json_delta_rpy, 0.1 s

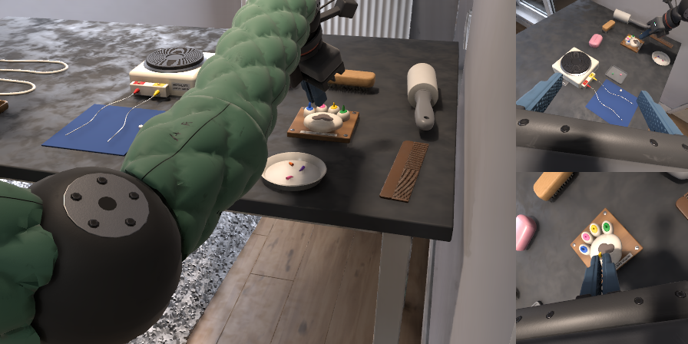R 982 166 70, 40 33 -86, 35 -92 -19, 4. L 605 438 270, 81 -16 -56, -25 -97 -8, 110. Camera 569 -604 444, 32 80 -51, 92 -39 -4

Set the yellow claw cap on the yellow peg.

{"right": {"position": {"x": 5.2, "y": 3.4, "z": -1.5}, "rotation": {"roll": -1.7, "pitch": -2.8, "yaw": 4.1}, "grip": 0.01}}
